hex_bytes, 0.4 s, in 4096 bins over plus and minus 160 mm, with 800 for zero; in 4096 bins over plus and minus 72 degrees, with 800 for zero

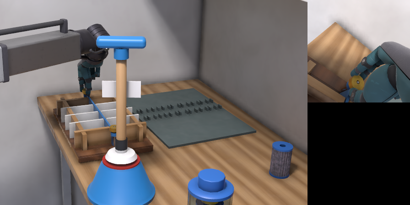R -213 594 1604, -1 100 -1, -35 0 94, 18, tips 11 30 122, 24 62 123, 6 65 123, -8 28 65, -17 31 57. Base. Camera 683, 1 37 93, 100 -2 0

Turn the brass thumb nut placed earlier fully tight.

8018067FD7F77FAA65F6F81F80B7F58008008008008008008028117E9800800800800800800
